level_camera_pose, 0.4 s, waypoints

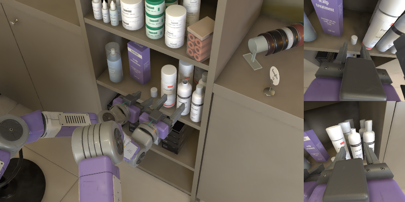R 49 934 762, 58 0 82, 82 0 -58, 58. L -48 997 836, 53 37 76, 82 0 -57, 42. Camera 1039, -2 77 64, 100 2 0
R512734440558500582582500442058 L488749459553537576582500443042

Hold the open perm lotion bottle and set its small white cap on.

R521733453558500581581500442048 L496754471553537576582500443037
